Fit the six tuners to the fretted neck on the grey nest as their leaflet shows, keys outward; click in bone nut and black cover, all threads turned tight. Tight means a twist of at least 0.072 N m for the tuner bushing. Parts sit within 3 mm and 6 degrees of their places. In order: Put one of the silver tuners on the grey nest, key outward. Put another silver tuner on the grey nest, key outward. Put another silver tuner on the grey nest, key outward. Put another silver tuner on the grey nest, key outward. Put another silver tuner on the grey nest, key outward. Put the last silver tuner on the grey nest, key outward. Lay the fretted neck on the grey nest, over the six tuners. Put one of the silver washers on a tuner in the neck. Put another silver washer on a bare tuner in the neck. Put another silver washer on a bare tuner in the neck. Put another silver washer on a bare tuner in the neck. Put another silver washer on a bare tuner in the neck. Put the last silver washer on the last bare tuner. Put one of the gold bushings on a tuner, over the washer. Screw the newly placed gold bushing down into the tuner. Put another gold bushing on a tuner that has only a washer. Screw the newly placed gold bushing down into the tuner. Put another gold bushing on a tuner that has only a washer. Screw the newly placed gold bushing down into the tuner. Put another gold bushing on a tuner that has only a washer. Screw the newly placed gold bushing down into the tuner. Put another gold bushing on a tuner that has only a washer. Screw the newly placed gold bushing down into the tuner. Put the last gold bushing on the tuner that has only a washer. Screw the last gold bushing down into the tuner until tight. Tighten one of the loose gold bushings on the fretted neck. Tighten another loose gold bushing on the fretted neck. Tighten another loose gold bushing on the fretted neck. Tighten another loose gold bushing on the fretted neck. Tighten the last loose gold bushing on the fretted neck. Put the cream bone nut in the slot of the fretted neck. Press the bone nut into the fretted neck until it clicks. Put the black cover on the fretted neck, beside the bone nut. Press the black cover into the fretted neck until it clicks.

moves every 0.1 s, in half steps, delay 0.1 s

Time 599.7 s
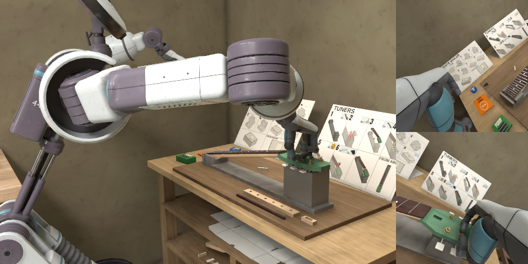C513 R580596564506600504592493538000t524544633i531571636m509554585e528515443 L478552721500600500407500464042t522484647i521399648m509445593e343529716

R498502502498538500500
R498502502498538500500t505516491m500501497
R498502502500540500500
R498502500500540500500e522490548
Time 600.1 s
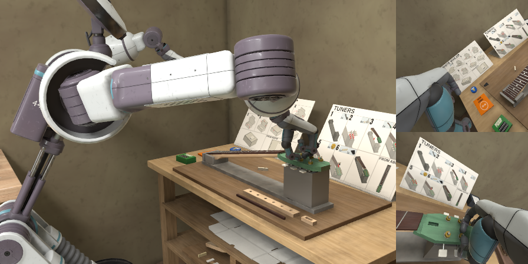C513 R579596565507600501599493512000t521544634i531571636m509554581e533514450 L478552721500600500407500464042t522484647i521399648m509445593e343529716

R498502500498538500500m500501498
R498502502498538500500
R498500502498540500500t509516492m500501499
R498500502498540500500
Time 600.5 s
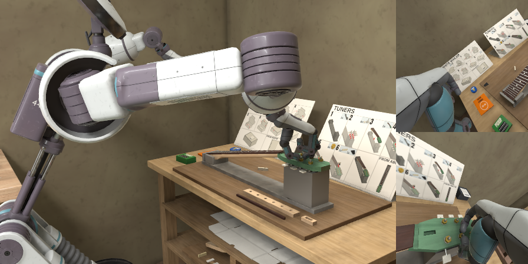C513 R579597564507600500598493484000t520544633i531571636m509555578e537513458 L478553721500600500407500464042t522484647i521399648m509445593e343529716

R498500502498530500500e514494539
R498500502498516500500t508515492
Rt504507497i499492496
R500500502498504500500t499500500i500499500
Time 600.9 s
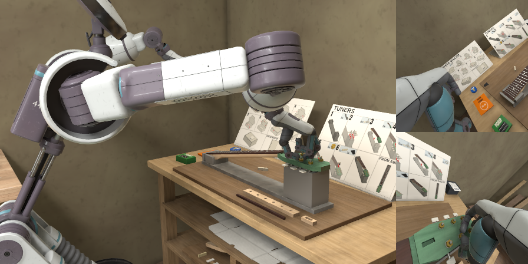C513 R579597564507600498593493463000t520545633i531571636m509556578e539513465 L478553721500600500407500464042t522484647i521399648m509445593e343530716

Rt499499500i500501500
R500500502500504500500t500498500
Ri500502500
R500500500500504500500t500497500i500502500
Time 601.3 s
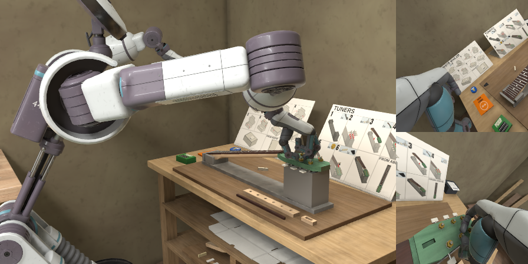C513 R579597565507600498592493461000t520544633i531571636m509556578e540513467 L478552721500600500407500464042t522484647i521399648m509445593e343530716

Rt502495500i499506500m500499506
Rt503497500i497505499m500499507
Ri497503499m500500507
Rt502500500m500500507
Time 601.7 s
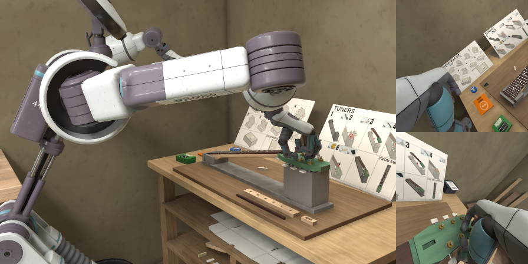C513 R579597565507600498591493460006t522540633i529577636m509555583e540513467 L478552721500600500407500464042t522484647i521399648m509445593e343530716

Ri498500500m500500507
R500500500500476502500m500499505
R502500498500436502500e471498427
R504500496502410500500m500500501
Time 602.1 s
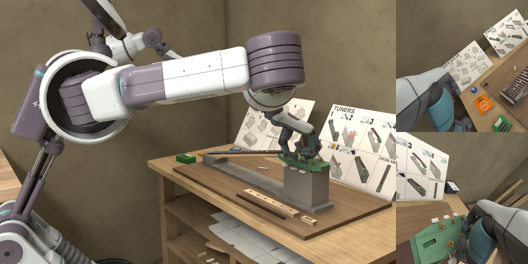C513 R579597565506600498594493465006t524539633i526577636m509554592e540513465 L478553721500600500407500464042t522484647i521399648m509445593e343530716

R502498496502402500500e448510389
R502500496504406500500
R504498500504412500500e455510424
R504500500504428500500
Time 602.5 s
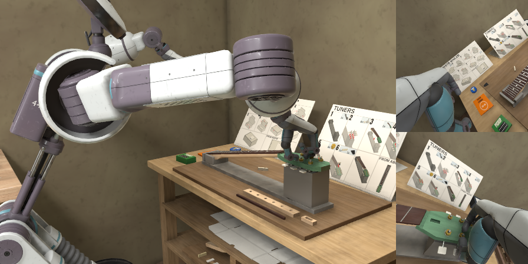C513 R579597565506600501595494531006t524539633i526577636m509554593e530514446 L478552720500600500407500464042t522484647i521399648m509445593e342529716

R504498500506458501500
Rt500502500i500497500
Rt501505500i501495500
R500498502502502500500i501495500
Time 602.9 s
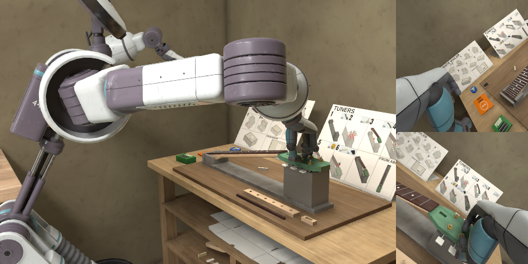C513 R580597565505600504579493561005t524540633i526577636m509554593e526515439 L478553721500600500407500464042t522484647i521399648m509445593e342529716

R500500502500504500500t500504500i501495500
R500500502500504500500t500499500i501495500
R500500500500504500500t500498500i500497500
Rt500504497i500496497m500500499
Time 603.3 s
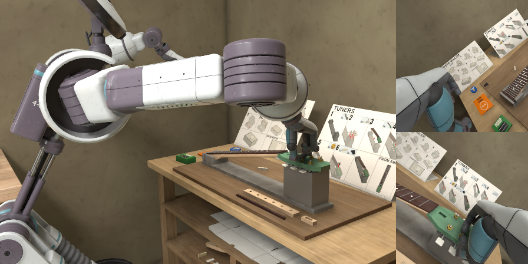C513 R580596565505600505580493559000t524543634i527571636m509554593e526516439 L478552721500600500407500464042t522484647i521399648m509445593e343529716

R498500500500504500500t501510495i501491494m500500496
R498500500500508500500t502516492i503486490
R498500500500520500500i503485491m500500496e507496511
R498500498500532500500t502516492i503484490m500500496
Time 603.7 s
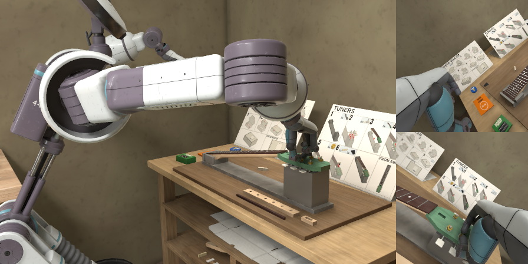C513 R580597565506600505583493556000t524543633i527571636m509555589e526516439 L478553721500600500407500464042t522484647i521399648m509445593e343529716

R498500498500538500500t503516492m500500496
R496500500498538500500m500500496e518492528
R498500502498538498500m500500496
R498500504498538498500
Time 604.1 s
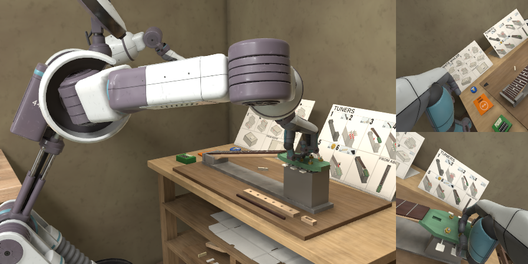C513 R580597564506600503594493534000t524544633i536569636m509555584e529515443 L478552720500600500407500464042t522484647i521399648m509445593e343529716

R498500504498538500500t503516492m500500496
R498500502498538500500e522492542
R498500502498538500500
R500500502498538500500t507516492i494486491m500501499e522488548
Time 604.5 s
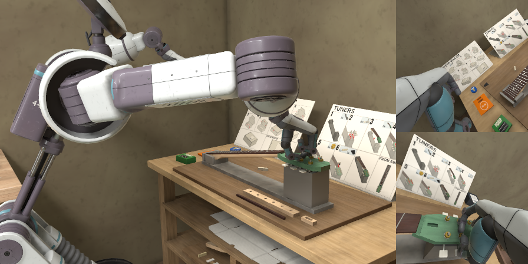C513 R579597564507600501600493506000t521545633i536568636m509555580e533514451 L478552721500600500407500464042t522484647i521399648m509445593e343529716

R500500502498538500500
R500500500498538500500t509515491i495485490
R500500498498538500500
R501500494500536500500e514496539
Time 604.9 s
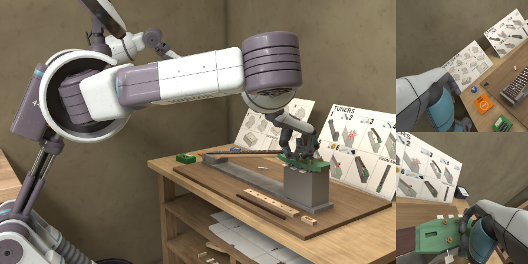C513 R579597566507600499598493479000t521545633i532569636m509556579e538513461 L477553721500600500407500464042t522484647i521399648m509445593e342529716

R501500492500522500500t508516491i500486490
R501500492498510500500t504511495i500490494
R499498492t500503499i499498499
R499498492500504500500t498499500i498501500
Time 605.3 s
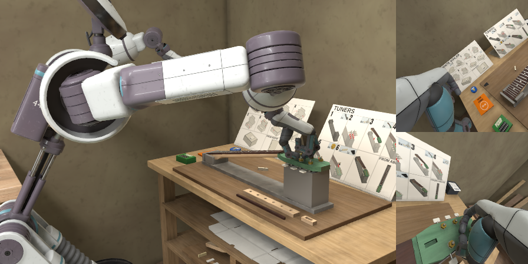C513 R579597566507600498593493463000t525545633i532568636m509556579e540513467 L478553721500600500407500464042t522484647i521399648m509445593e343529716

R501498492500504500500t500499500i500502500
R501500492500504502500t500499500
Rt500498500i500502500
R499500494500502500500t499496500i499505500
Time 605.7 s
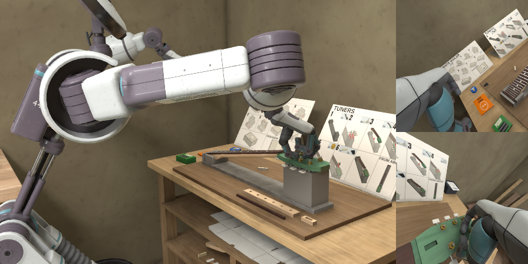C513 R579596565506600497592493460000t523543633i530570636m509556579e540513467 L478553721500600500407500464042t522484647i521399648m509445593e343529716

Rt500495500i498509500m500499505
R498500496t500497500i497507500m500500507
Rt501500500i497502500m500500507
Rm500500507
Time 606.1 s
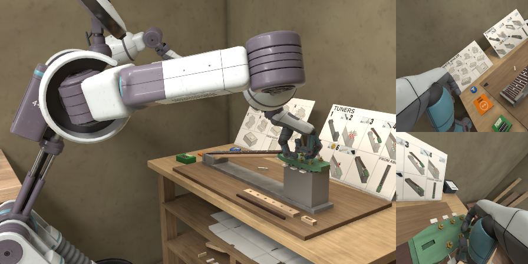C513 R579596564507600497591493459007t523539633i528578636m509555583e540513467 L478552720500600500407500464042t522484647i521399648m509445593e343529716

Rm500499506
Rm500499505
R500500502
hold
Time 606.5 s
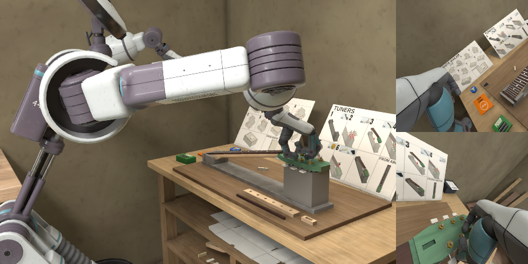C513 R579596565506600497591493459005t524540633i526577636m509554592e540513467 L478553721500600500407500464042t522484647i521399648m509445593e343529716

hold
R504486500500492500500
R508474499500480502500
R516478495500458502500
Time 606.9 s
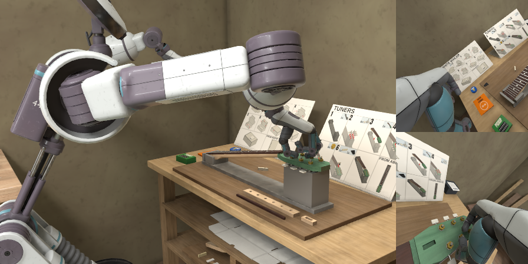C513 R579595565506600497593493463005t524540633i526577636m509554592e540513467 L478553721500600500407500464042t522484647i521399648m509445593e343529716

R522492496500436504500e469498425
R529500493500422504500e461502416
R531500493502416504500e459512418
R531500495502416504500e462516428
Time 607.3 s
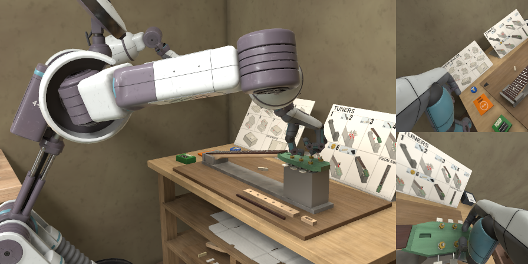C513 R584593564504600498599496510005t524540633i526577636m509554592e534512454 L478552721500600500407500464042t522484647i521399648m509445593e342529716

R531500495502418504500e469504447
R528500497504426504500e477492466
R526496496504436504500
R522500496504442504500
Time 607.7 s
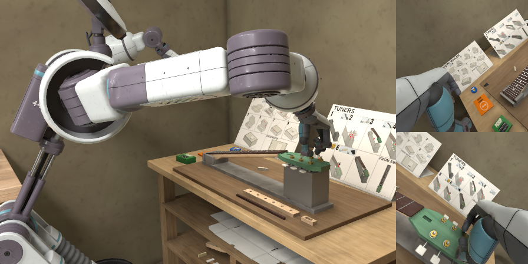C513 R590593563502600499578499562005t524540633i526577636m509554592e528512443 L478552721500600500407500464042t522484647i521399648m509445593e343529716

R522502496504446504500
R522502498502448504500
R518510500502458502500
R510522501502474502500
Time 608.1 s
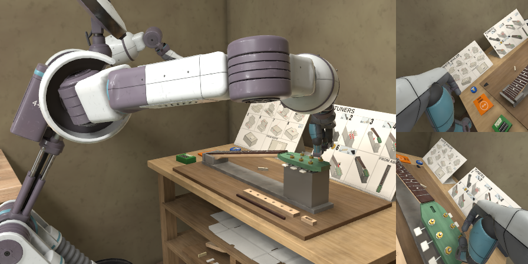C513 R594593563500600500548500588005t524540633i526577636m509554592e528514443 L478552721500600500407500464042t522484647i521399648m509445593e343529716

R504524498
R500512500
Rt500503500i500496500
Rt500505500i501494500
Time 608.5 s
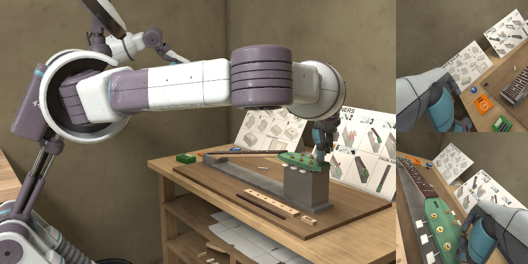C513 R595597563500600500542500591005t524540633i526577636m509554592e530518444 L478552721500600500407500464042t522484647i521399648m509445593e343529716

R500500500500502500500i501494500
R500500500500504500500t500503500i501494500
R500500500500504500500t500498499i500499499
R500500498500504500500t501504497i501494496m500500499
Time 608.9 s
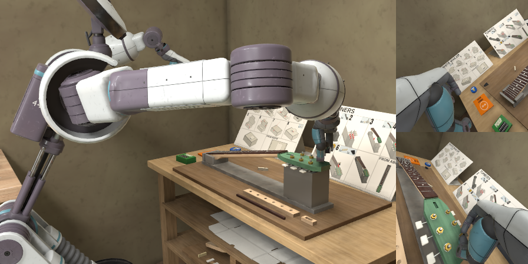C513 R595597563500600501543500590000t524544634i527571637m509554592e529518443 L478552721500600500407500464042t522484647i521399648m509445593e343529716

Rt502510494i502489493m500500496
R500500498500504500500t502515493i503485491
R500500498500510500500m500500496
R500500498500522500500t502515493i503484491m500500496
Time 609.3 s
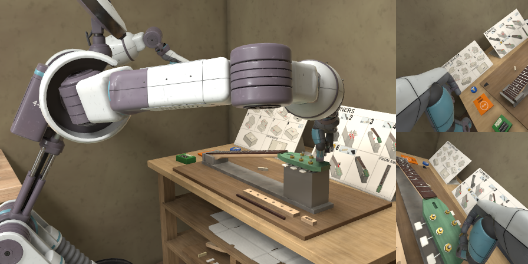C513 R595597563500600500546500589000t524544633i527571636m509554589e529518443 L478553721500600500407500464042t522484647i521399648m509445593e343529716

R500500498500532500500m500500496
R500500496500534500500m500500496
R500500496500536500500t503515492m500500496
R500500496500538500500
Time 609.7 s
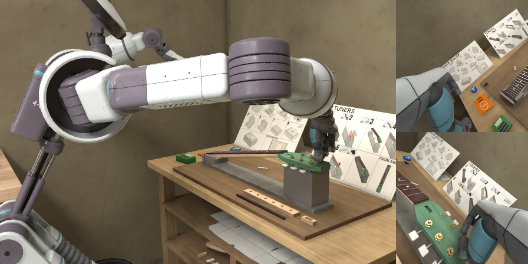C513 R595597563499600501564500577000t523544633i527571636m509554583e529515443 L478553721500600500407500464042t522484647i521399648m509445593e343529716

R498500496498538500500m500501497e501486506
R498500496498538498500
R500500498500540498500
R498500496500540500500m500501499
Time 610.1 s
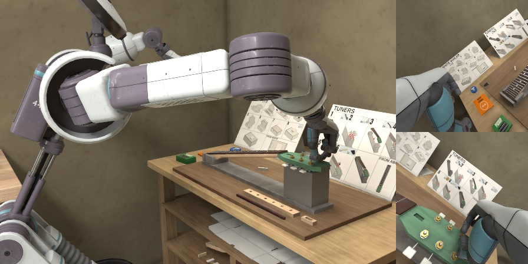C513 R595597562500600501583500556000t523544633i527571636m509555580e529513444 L478553721500600500407500464042t522484647i521399648m509445593e343529716

R498500496498542500500
R500502496498542498500e512492523
R498502496500534498500
R498502498500520498500
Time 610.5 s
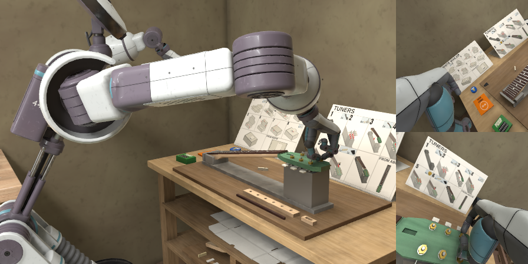C513 R595597562499600500595501530000t522544634i527571636m509556579e531513448 L478553721500600500407500464042t522484647i521399648m509445593e343529716

Rt502508496i501491495
R498500498500504500500t501500500i500499500
R498500498500504500500i500501500
R498500498500504500500t500499500
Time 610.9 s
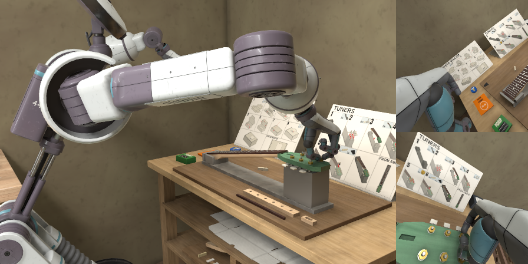C513 R594597562499600501597500524000t522543634i527571637m509556579e532513449 L478553721500600500407500464042t522484647i521399648m509445593e343529716

Rt500498500i500501500
R500502500498504500500t500497500i500502500
Rt500493500i500506499m500500501
Rt501494500i499506499m500499506
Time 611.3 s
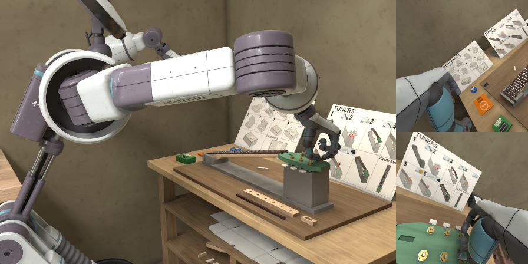C513 R594597562499600500598501521003t522542633i527574636m509556579e532513450 L478552721500600500407500464042t522484647i521399648m509445593e343529716

R500500500t502496500i500503499m500498509
Ri500499500m500499509
Rt501502500m500500507
R500498500502486500500t500503500
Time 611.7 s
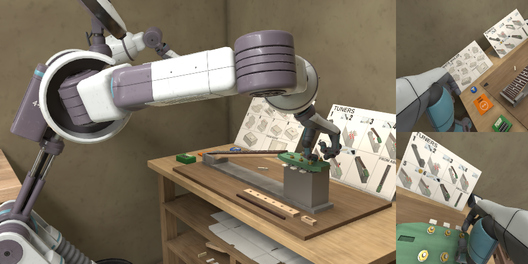C513 R594597562499600500598501521009t524537633i527577636m509554589e532512450 L478552721500600500407500464042t522484647i521399648m509445593e343529716

R502498502502464500500m500500503e488500479
R504498500500448500500
R504498500500442500500
R502502500502452500500
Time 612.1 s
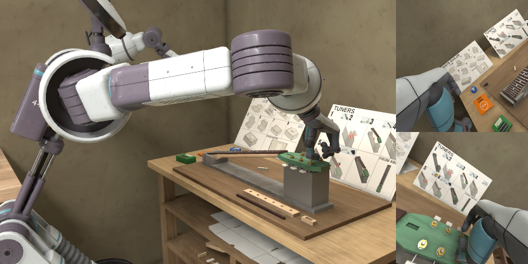C513 R595596562500600499588501547006t524539634i527577636m509554593e531512447 L478552721500600500407500464042t522484647i521399648m509445593e342529716

R502502500
Rt500503500i500496500
Rt500504500i500495500
R500500500500502500500t500504500i500495500
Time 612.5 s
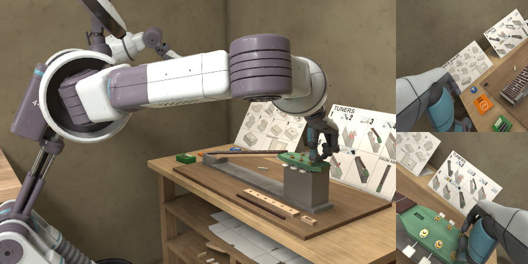C513 R595597562500600500580500560003t524541634i527574636m509554593e529514444 L478552721500600500407500464042t522484647i521399648m509445593e342529716

R500500500500504500500t500504500i501495500
Rt500504500i501495500
R500500500500502500500t500500499i500499499
R500502500500504500500t501505496i501494496m500500498
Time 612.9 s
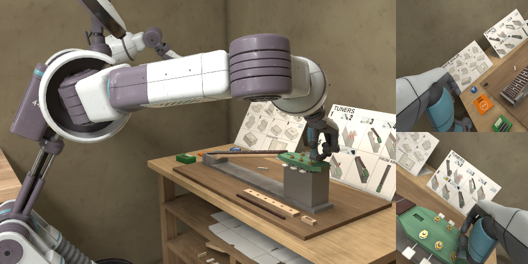C513 R595596562500600500581500558000t524543634i527571637m509554593e529514444 L478552721500600500407500464042t522484647i521399648m509445593e342529716

Rt501511493i502488492m500499496
R498500500500510500500t502516492i503485491e501490506
R498500500500524500500m500500496
R498500500500534500500i503484491m500500496
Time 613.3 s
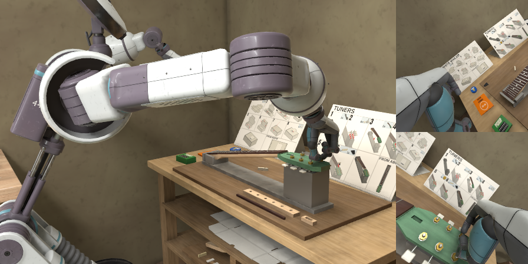C513 R595597562500600500585500553000t524543633i527571636m509553589e529513445 L478553721500600500407500464042t522484647i521399648m509445593e343529716

R498500498500538500500m500500496
R498500500500540500500t503516491m500500496
R496500502498540500500e514494525
R496500504498538500500m500500496
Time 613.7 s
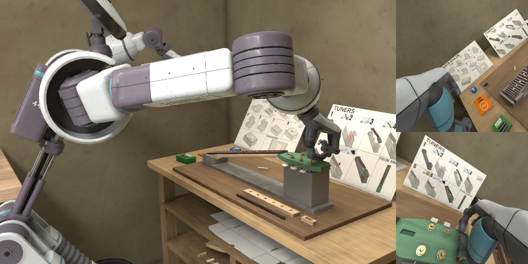C513 R595596562499600501596501527000t524543634i534569636m509554584e531513448 L478552720500600500407500464042t522484647i521399648m509445593e343529716

R498502504498538498500
R498502502498538498500e515492532
R498500502500538500500t506517491m500501498
R498500502500538502500
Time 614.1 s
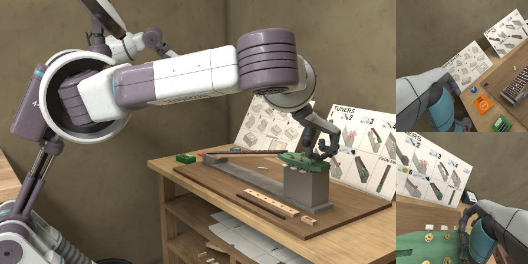C513 R594596562500600501600500500000t521544634i534569636m509554580e534512454 L478552721500600500407500464042t522484647i521399648m509445593e343529716

R498502502498538500500e516490540
R498502500498540500500t509516491i496484490m500501499
R498500500498540500500
R498502498498530502500
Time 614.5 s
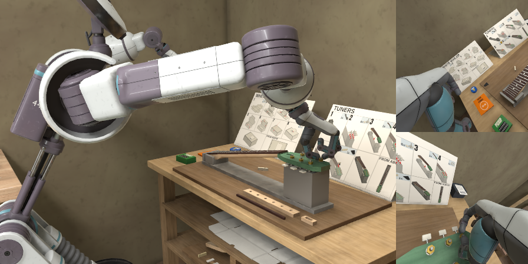C513 R594596563500600501596500472000t520544634i532570636m509555579e537510461 L478553721500600500407500464042t522484647i521399648m509445593e343529716

R498502496498516502500
R499502494498508500500t505508496i499491495
R497500492500506500500t500500501i501500500
Rt500499500i501501500
